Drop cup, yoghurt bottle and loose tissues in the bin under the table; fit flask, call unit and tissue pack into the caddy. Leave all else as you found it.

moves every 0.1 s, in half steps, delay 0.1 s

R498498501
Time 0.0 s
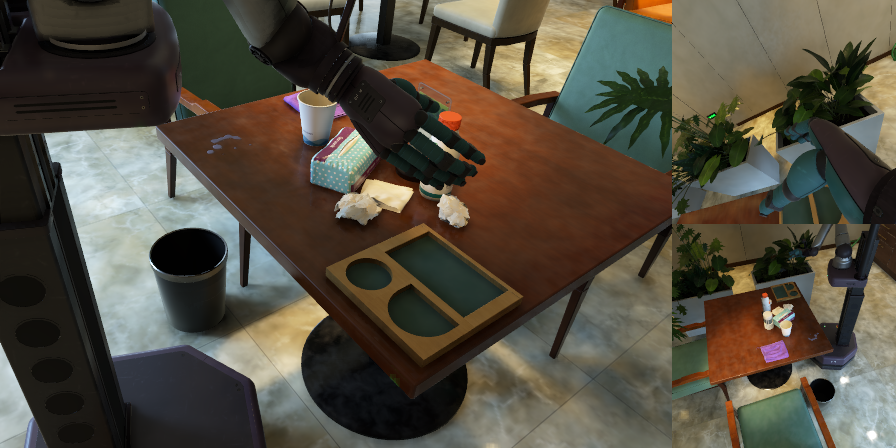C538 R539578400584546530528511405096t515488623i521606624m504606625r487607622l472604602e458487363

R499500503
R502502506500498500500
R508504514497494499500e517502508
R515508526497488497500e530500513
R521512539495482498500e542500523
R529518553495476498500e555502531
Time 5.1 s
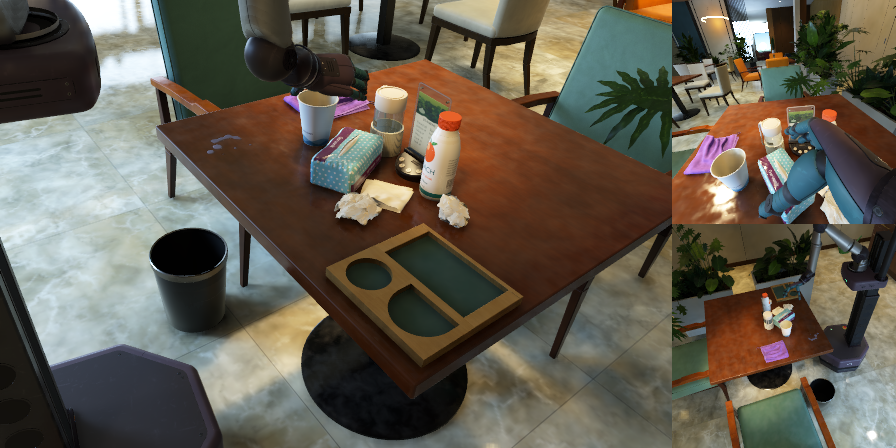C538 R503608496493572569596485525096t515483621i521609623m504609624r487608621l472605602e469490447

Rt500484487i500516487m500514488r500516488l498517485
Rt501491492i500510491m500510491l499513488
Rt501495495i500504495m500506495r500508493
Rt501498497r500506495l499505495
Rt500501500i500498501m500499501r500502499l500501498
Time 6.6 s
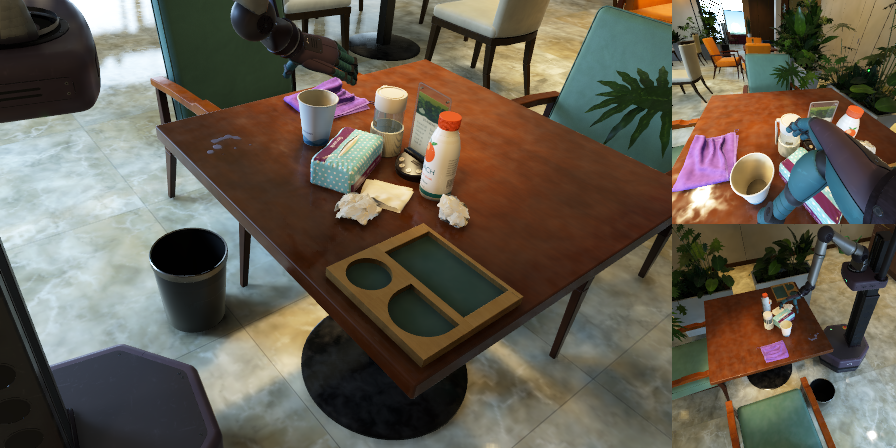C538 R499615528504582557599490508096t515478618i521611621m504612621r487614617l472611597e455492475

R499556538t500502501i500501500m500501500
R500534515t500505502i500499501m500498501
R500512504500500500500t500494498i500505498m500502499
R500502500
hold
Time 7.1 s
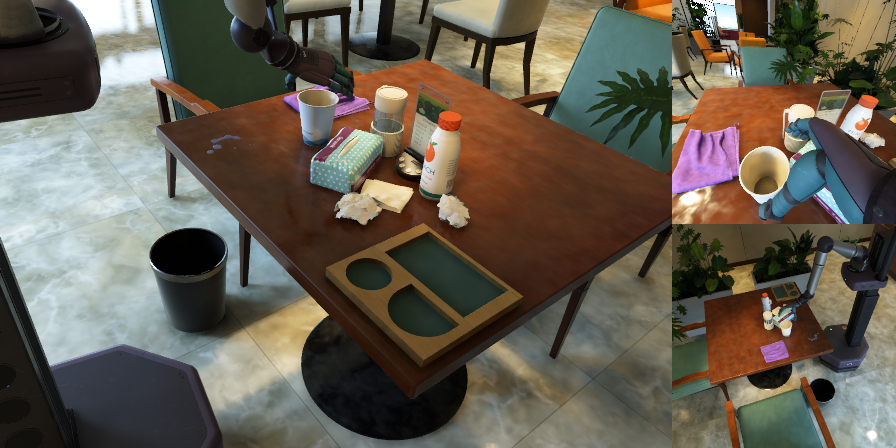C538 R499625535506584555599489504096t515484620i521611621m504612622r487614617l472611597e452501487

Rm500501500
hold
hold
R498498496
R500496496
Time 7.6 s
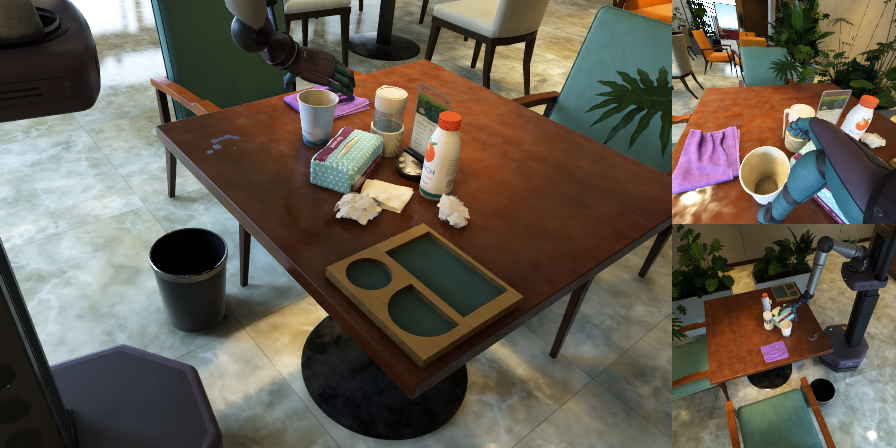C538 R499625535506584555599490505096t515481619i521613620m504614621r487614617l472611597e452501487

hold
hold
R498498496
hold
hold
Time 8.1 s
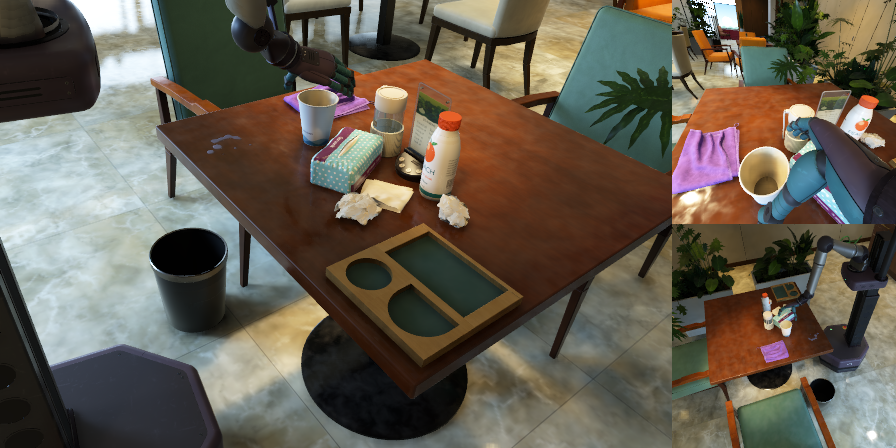C538 R499624535506584555599490505096t515481619i521613620m504614621r487614617l472611597e452501486

R499524509
R500548522
R502566530
R501568534
R502564530
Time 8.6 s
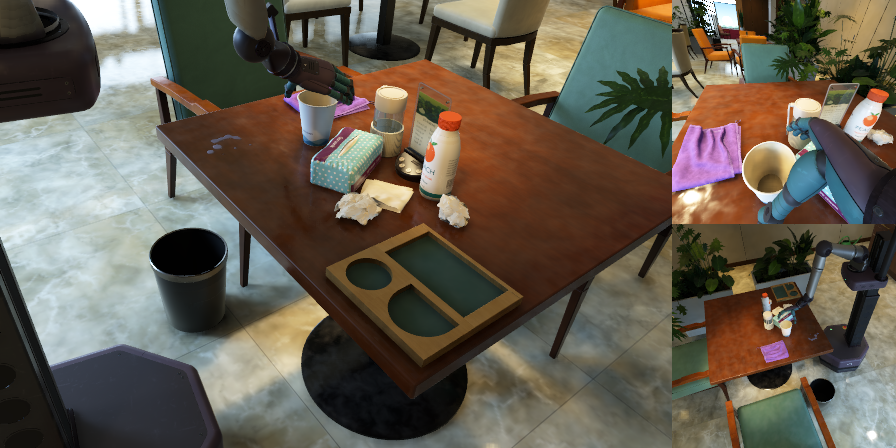C538 R499632538506584555599490505096t515481619i521613620m504614621r487614617l472611597e453507489

R502556525
R501538517
hold
R498506501
hold
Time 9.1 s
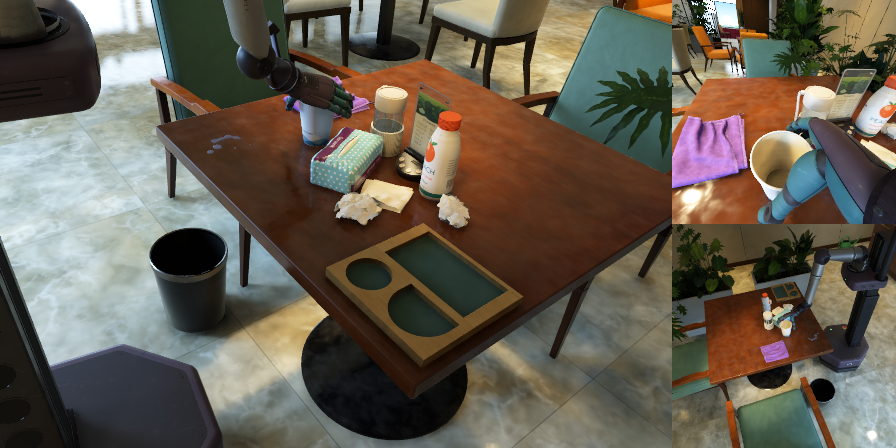C538 R499641543506584555599490505096t515481619i521613620m504614621r487614617l472611597e453518493

hold
Rt500511505i500490505m500488504r500489504l501490507
Rt500512505
Rt500511504i500489504m500489503r500491503l500491506
Rt500509502i500491502m500488501r500488501l500493504
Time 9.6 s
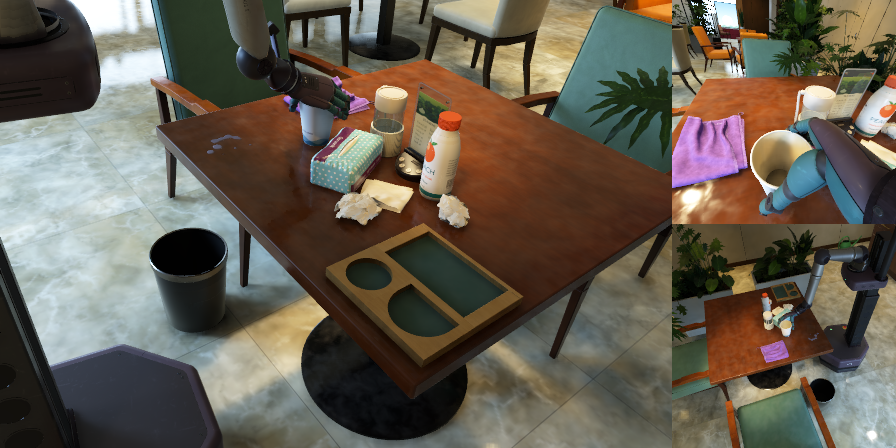C538 R499641543506584555599490505096t515490623i521605624m504603625r487604621l472602603e453518493

Rt500498499i500503499m500499500r500497500l500499501
Rt500503501i500502500m500501500
Rt500509502i500498501m500501500
Rt500521503i500486503m500489500r500493500l500495502
Ri500486503r500492500
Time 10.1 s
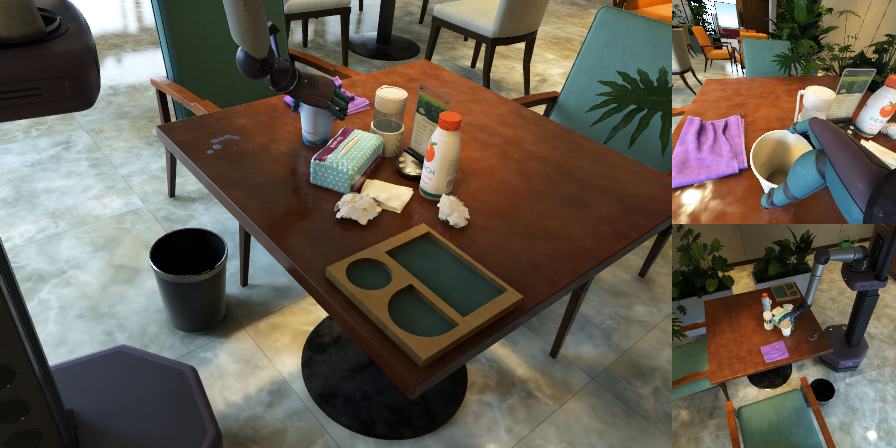C538 R499641543506584555599490505089t515497625i521604625m504598625r487600621l472598606e453518493

Rt500513502i499486503
Rt501512501
hold
hold
hold
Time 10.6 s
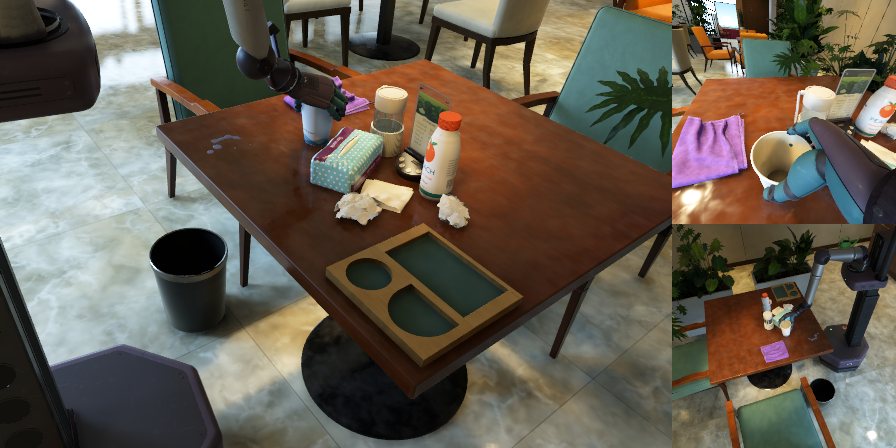C538 R499641543506584555599489505077t515503626i521599626m504590625r487592621l473590609e453518493

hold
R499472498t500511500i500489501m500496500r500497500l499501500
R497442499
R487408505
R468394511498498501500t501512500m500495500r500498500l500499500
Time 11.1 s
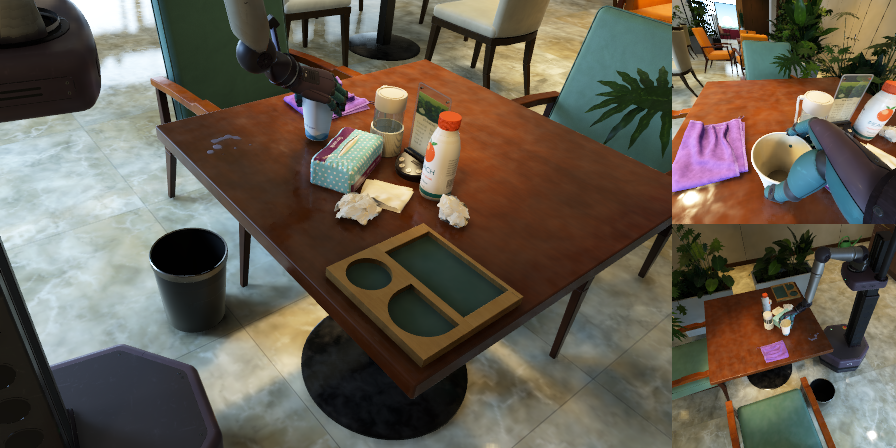C538 R499636543506584555599489504071t515505626i521593626m504588626r487590621l472591609e453515493

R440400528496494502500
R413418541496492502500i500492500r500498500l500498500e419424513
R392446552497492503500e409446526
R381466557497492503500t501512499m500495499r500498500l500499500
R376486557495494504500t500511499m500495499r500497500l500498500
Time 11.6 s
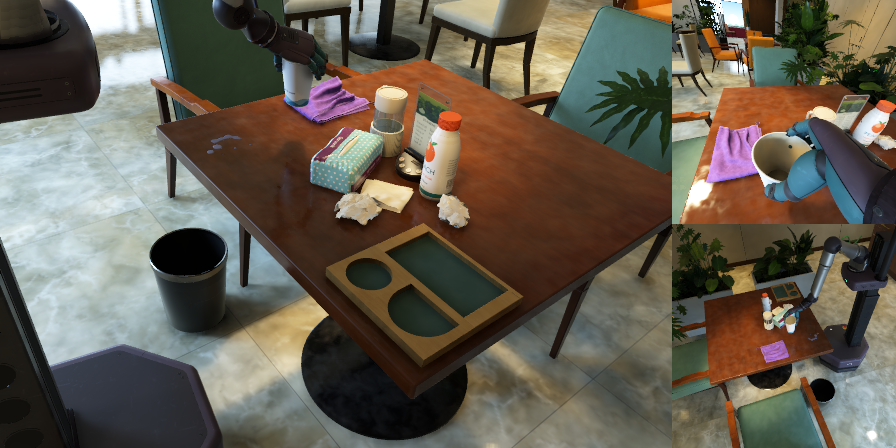C538 R485619550503585553599491509064t515508626i521589626m504586626r488587621l472588609e440498493

R376498557495494504500t500503499i500497500m500503500r500505500l500505499
R376510557495494504500t499486499i500506499m500509500l501504500
R378516556
R411516540t500489500m500504500l500501500
R448510520498498501500t500496500
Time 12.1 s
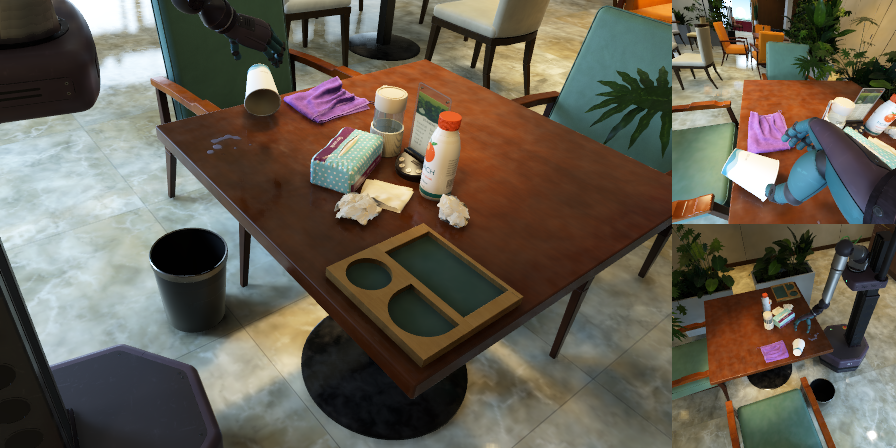C538 R460620562499586551599494513071t515505624i521591625m504591625r487592621l473592608e422497501

hold
hold
hold
hold
hold
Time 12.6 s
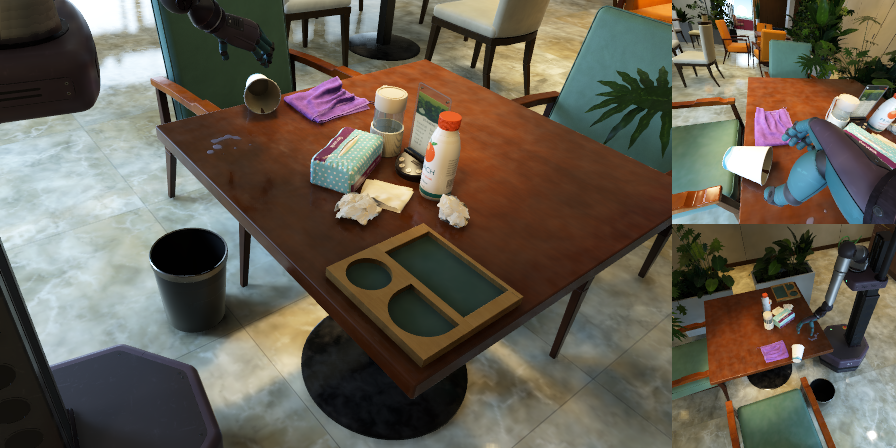C538 R456621564499587550599494513074t515502624i521591625m504591625r487592621l473592608e417498503

hold
hold
hold
hold
hold
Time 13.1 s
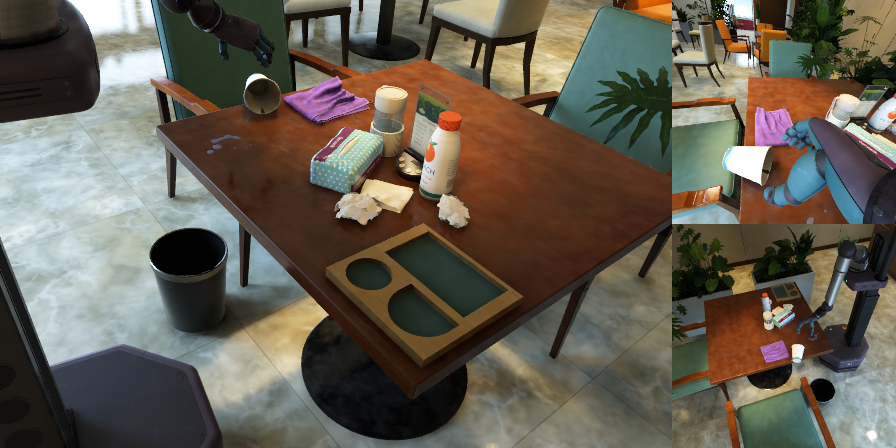C538 R456621564499587550599494513074t515502624i521591625m504591625r487592621l473592608e418498503

hold
hold
hold
hold
hold
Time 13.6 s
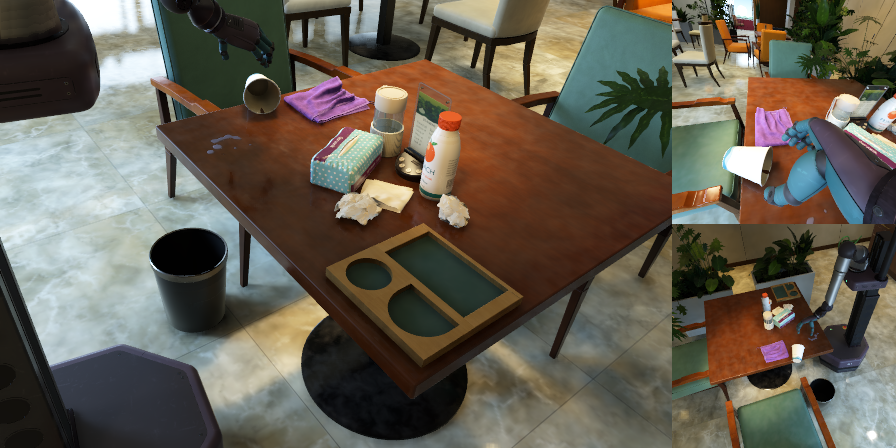C538 R456621564499587550599494513074t515502624i521591625m504591625r487592621l473592608e418498503

hold
hold
hold
R509516516496498502500t500490500i500510500m500510500r500510500l500508496
R519534535490494502500t500482497i500517497m500518498r500518499l499515492
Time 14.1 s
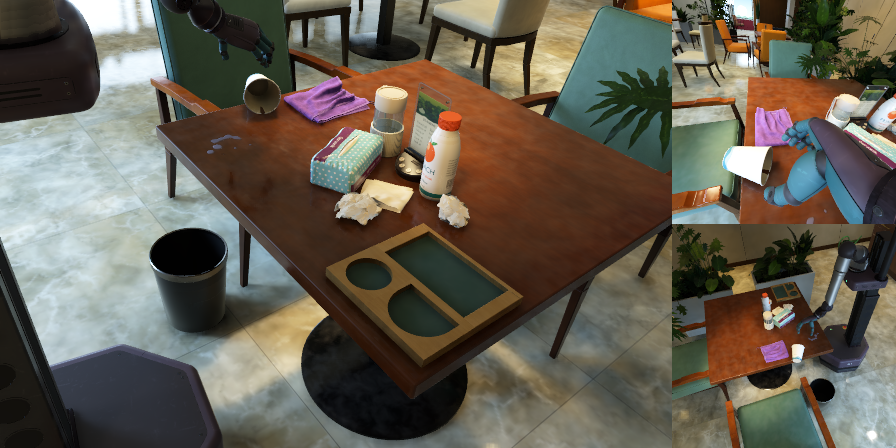C538 R456621564499587550599494513075t515502624i521592625m504592625r487592621l473592608e418498503

R532554556484492503500i500514497l499514492
R538562564480490504500m500508499l499509495
R536560563482490503500
R530550555484490504500
R518532538
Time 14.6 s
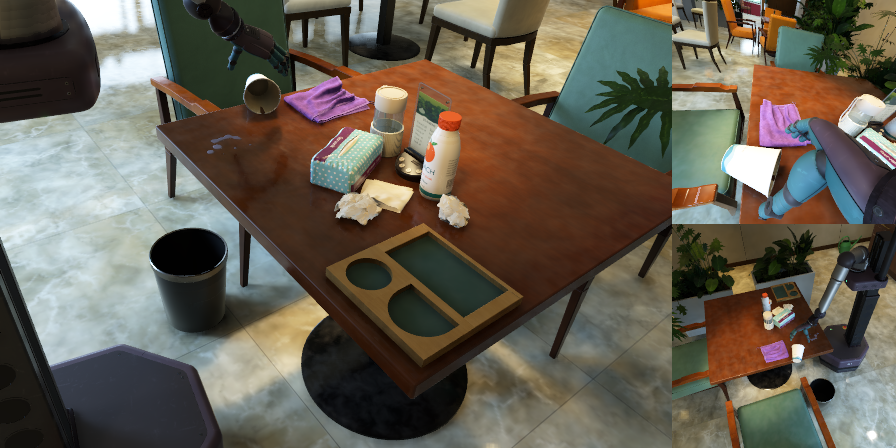C538 R463633575494592540598498519096t515485621i521609623m504609624r487610620l472606601e416509508

hold
Rl500501499
hold
hold
Rl500502499
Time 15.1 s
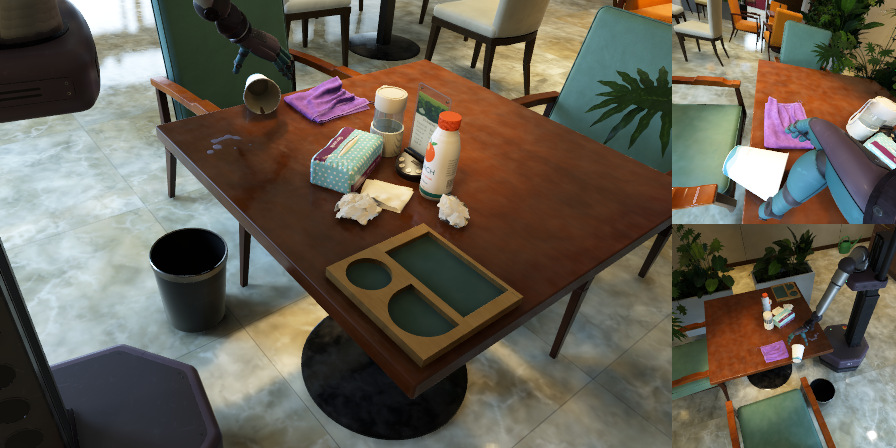C538 R464636579492593537598500521096t515485621i521609623m504609624r487610620l473604602e413516511

R499510498l500502499
R499528503500498500500l499502498
R497544508500496500500l499503498
R498552512
R497552512500496500500
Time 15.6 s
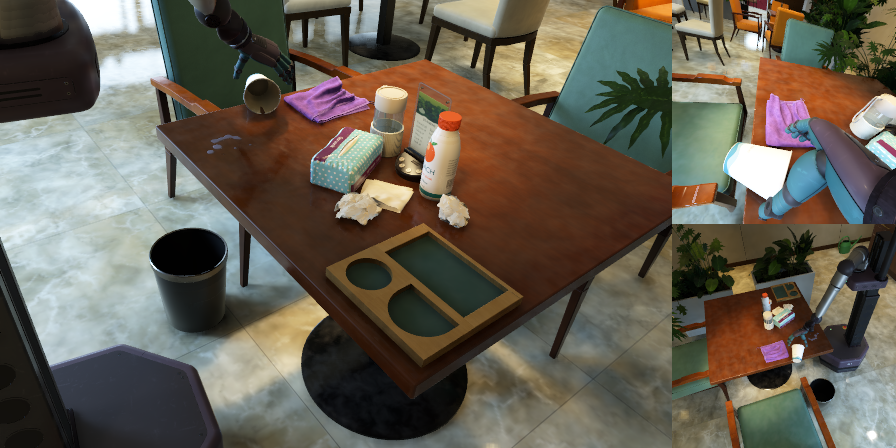C538 R464640580491593536597500523096t515485621i521609623m504609624r487610620l472606601e414519512

R498550510e499554509
R497546508e493554509
R497542508e496548506
R496530506
R499518503
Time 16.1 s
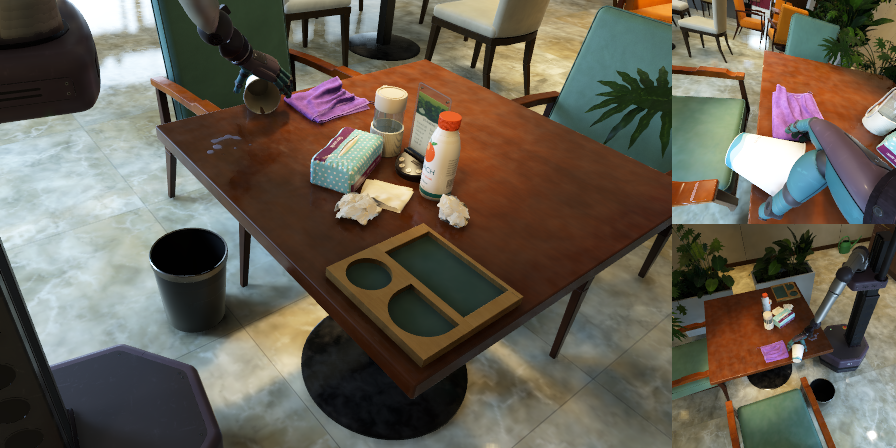C538 R464651583491593536597500524096t515485621i521609623m504609624r487610620l472607601e414530514

R499506498
hold
R498498496
hold
Rt500506502i500494502m500494501r500494501l500493504
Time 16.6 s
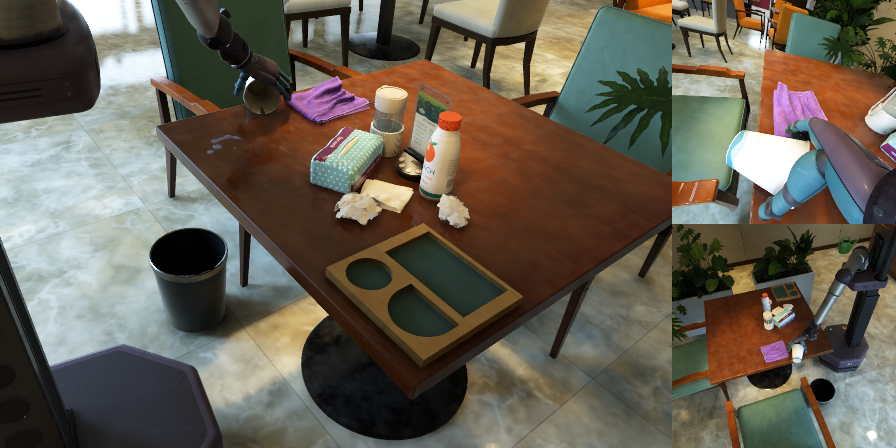C538 R464652583491593536597500524096t515485621i521609623m504609624r487610620l472607601e414532514

Rt500512503i500488503m500488501r500488501l500489506
Ri500490502m500489501l500490505
Ri500490501m500487501r500487500l500495502
Rm500494500r500494500l500496502
Rt500506500i500495500m500495500r500494500
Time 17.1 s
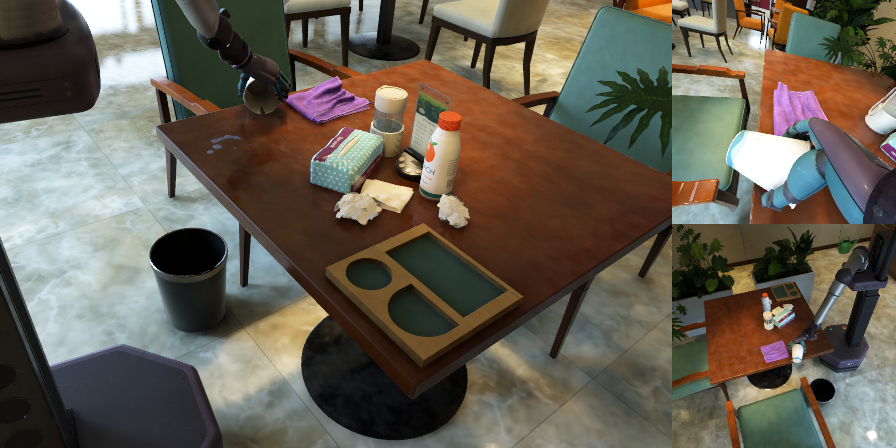C538 R463652583491593536597500524082t515496624i521594625m504593625r488593621l473591608e414532514

Rt500505500i500495500m500496500r500496500
Rt500501500i500499500m500499500r500495500l500499500
Rt500507501i500498500m500499500r500498500l500498500
Rt500516502i500494501m500497500r500498500
Rt500521501i500491501m500495500r500497500
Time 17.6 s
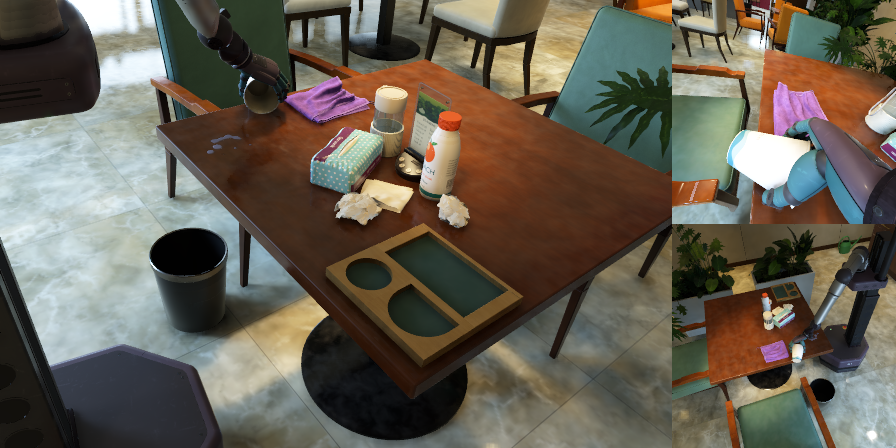C538 R463652583491593536597500524076t516499624i521590625m504591625r487590621l473588609e414532514

Rt500518501r500496501
Rt499517500i500490500m500494499r501495501
hold
Rl500499500
Rm500495500
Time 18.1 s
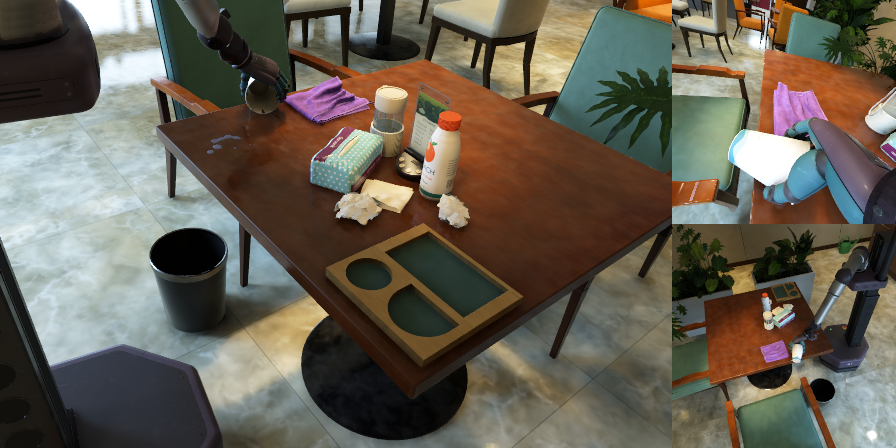C538 R464652583491593536597500524070t516504625i521588626m504589625r488589622l472588609e414532514

Rt500516500i500490500m500494500l500498500
R498484496
R498458496
R490426498t500516499i500491499m500494499r500497499l500499500
R475400498
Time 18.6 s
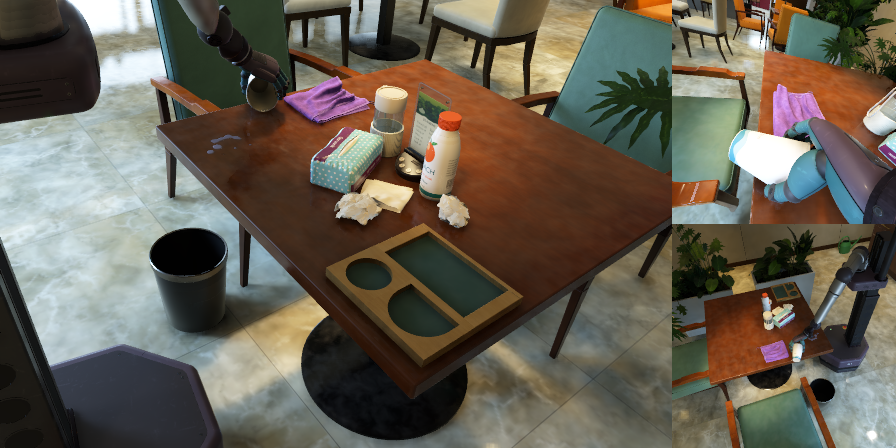C538 R463649583491593536597500524066t515506625i521586626m504587625r488588622l473586609e414530514

R447400499499498498500t500516499i500490500m500494500r500496500l500498500
R414418497497494499500t500511499i500493500m500497500r499498500e449420487
R386450498497492499500t500506500i500496500m500498500
R372476500497492499500t500503500i500498500m500499500
R366500502497492499500t499502500i500499500r500499500
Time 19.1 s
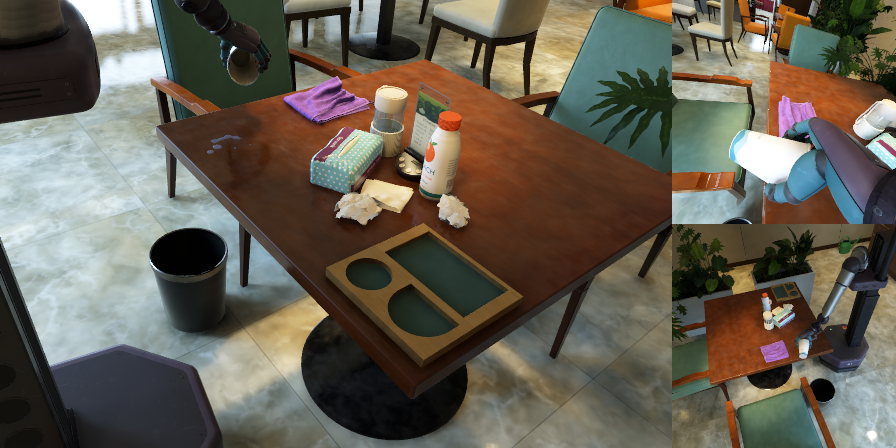C538 R449633584491593535596500527064t516507625i521585625m504586625r487586621l473584609e407514511

R368520502496494500500t499501500m500500501
R368538502496494500500t499500500i499500500
R373550502496494500500t500499500i500501500e441540510
R375556503497492499500m500500499e441548510
R378562504497492499500e444560511
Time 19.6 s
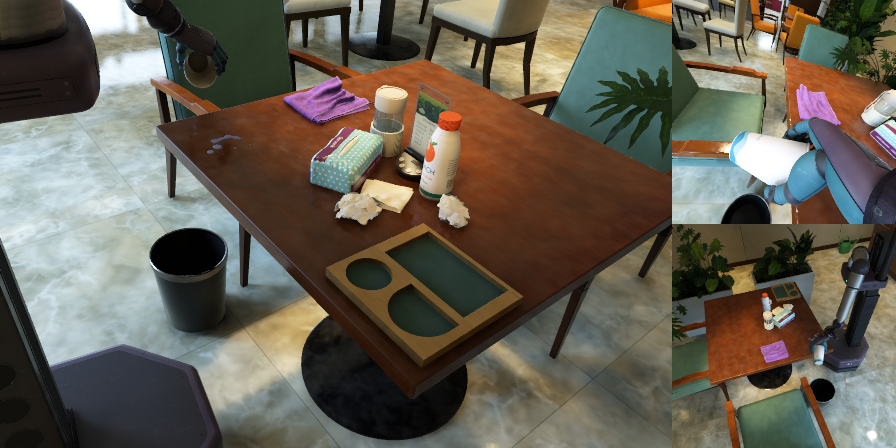C538 R423639584490594532595500531067t515504625i521586626m504586626r487586621l473584609e395515512

R380562505497494499500t500502500i500499500m500499500l500499500e447562507
R385562505497494499500t500501500m500499500e450566506
R395556503497494499500e461564506
R414546502e468554503
R442532501
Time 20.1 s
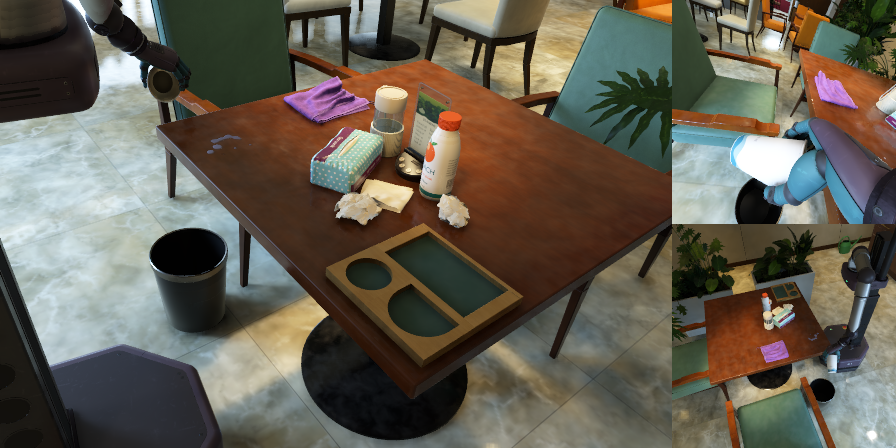C538 R400652586489595529594500535068t515503624i521586625m504586625r487586621l473583609e384526513

R465518500500498500500
hold
hold
R499498498
hold
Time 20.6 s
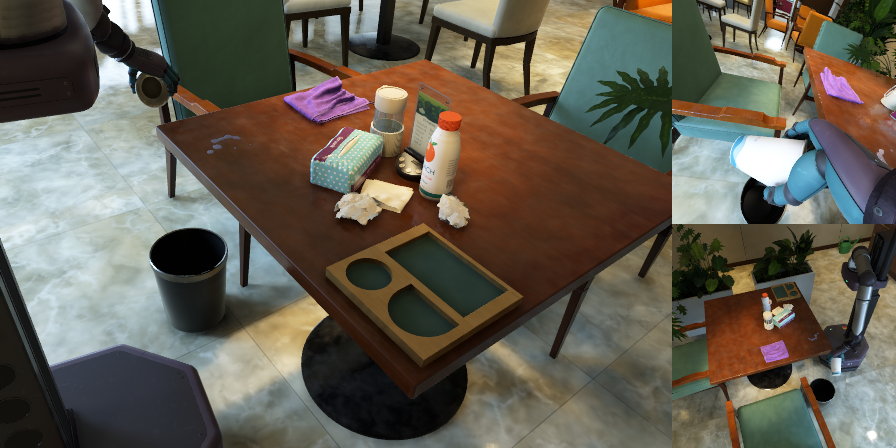C538 R394655586489595529593500536068t515503624i521586625m504586625r487586621l473583609e381531513

hold
R501504497
R501514497e503518501
R501528497e503532501
R501540497e503546501
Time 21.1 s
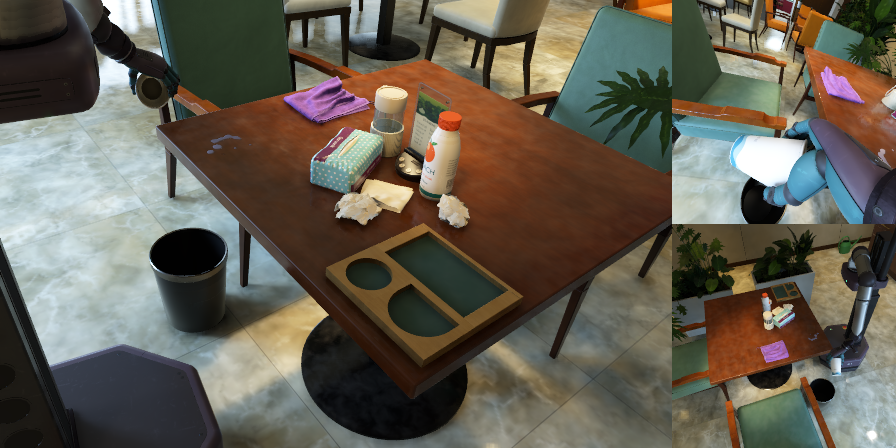C538 R394656586489595529593500536069t515503624i521586625m504586625r487586621l473583609e381532513

R499554498e503558501
R499556498e503562501
R499558498t499503500e500562500
R501558497e500562500
R501556497e500562500
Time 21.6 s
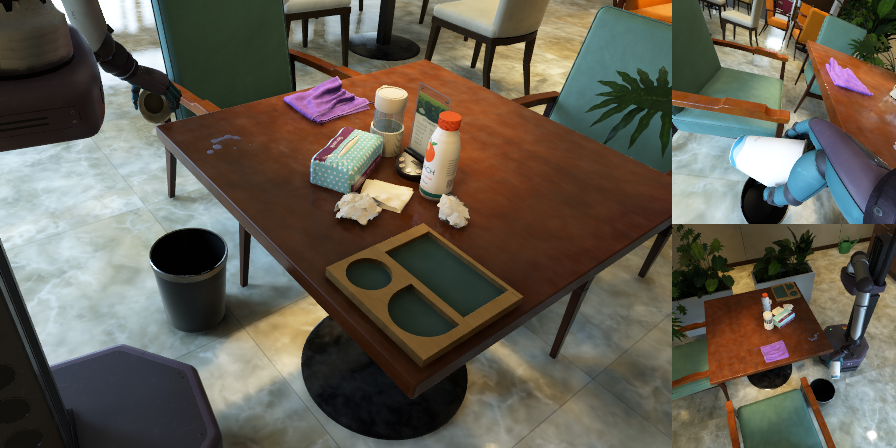C538 R394667586489595529593500536069t515502624i521586625m504587625r487586621l473583609e382542513

R499556498t500503500e500560500
R499552498e500558500
R499552498e503558501
R499554498e503560501
R501556497e503560501
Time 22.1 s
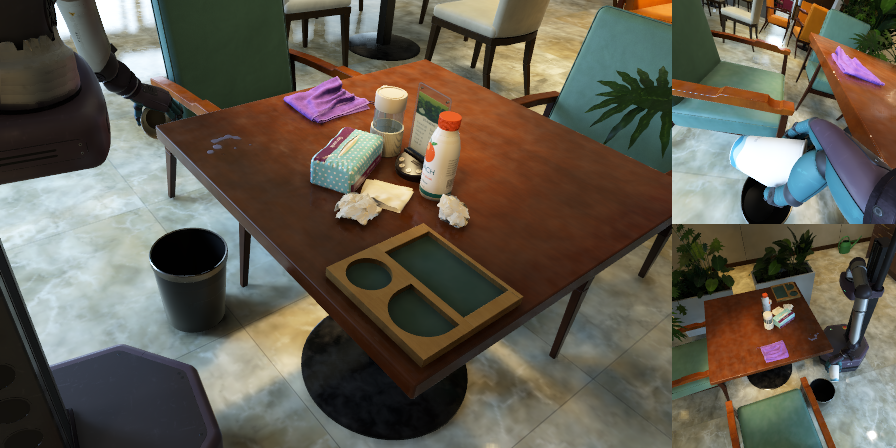C538 R394679586489595529593500536069t515502624i521586625m504587625r487586621l473583609e381554513

R501550497e500554500
R501550497e500554500
R499548498e500554500
R499552498e500558500
R499556498e500562500
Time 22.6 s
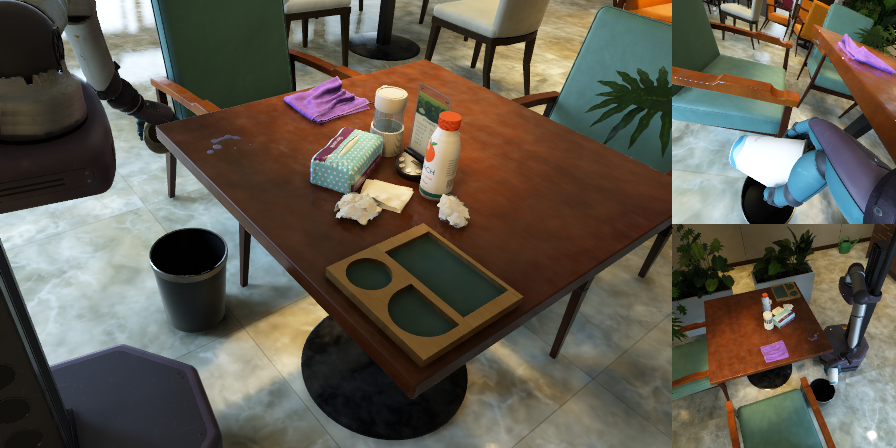C538 R394689586489595529593500536069t515502624i521586625m504587625r487586621l473583609e381565513

R499558498e500562500
R499554498e503560501
R499552498e502556499
R501544497t500502501e502550499
R501534497e500540500
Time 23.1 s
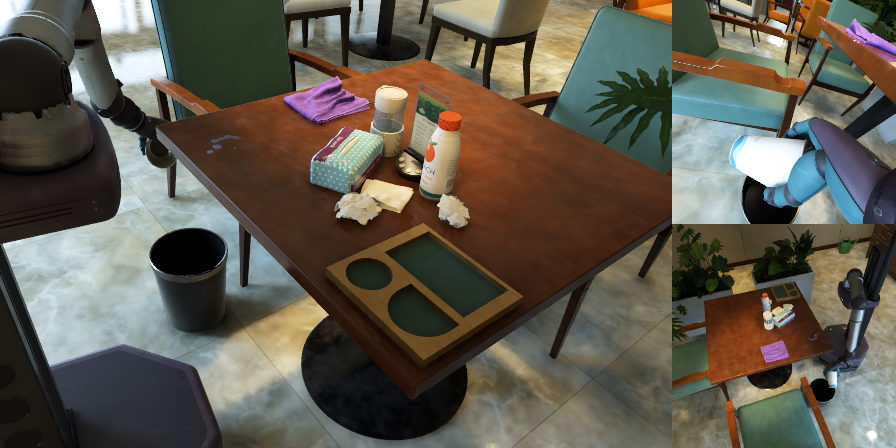C538 R394701586489595529593500536069t515502624i521586625m504587625r487586621l473583609e382576513

R499520498
Rt500507500
Rt501512500i500496500m500497500
Rt501518500i500492500m500495500r500498500
Rt500518500i500491500
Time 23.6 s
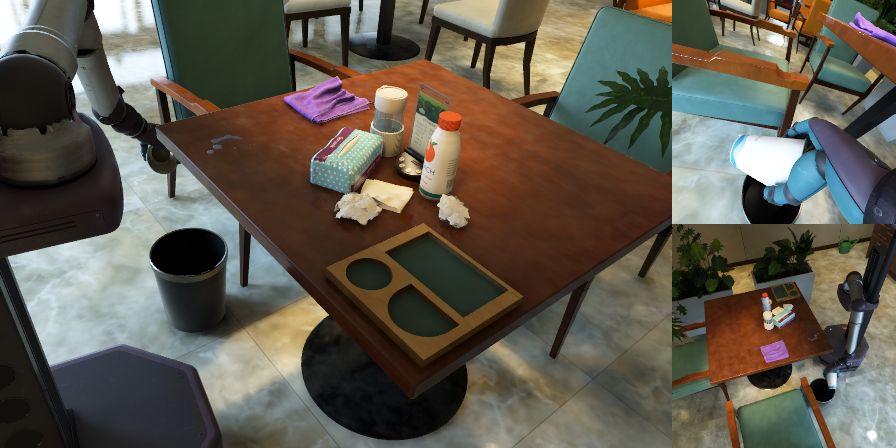C538 R394705586489595529593500536067t516504625i521587625m504587625r487586621l473583609e381581513

Rt499512500i500493500
Rt499507500i500495500m500496499r501499500
R501500497t499504500i500497500m500497500
R501506497t499503500i500498500m500498500r500499500e500510500
R501516497t500502500i500499500e500520500
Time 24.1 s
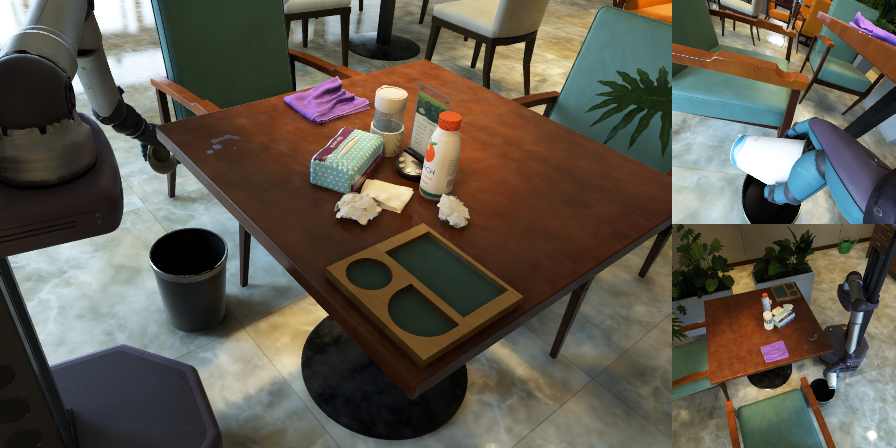C538 R394705586489595529593500536065t515505625i521586626m504586625r488586622l473583609e381581513

R499530498t500502500m500499500e502534499
R500542500t500502500e503548501
R500554500t500502500i499500500e503560501
R500566500t500501500e500570500
R499568498e501572502
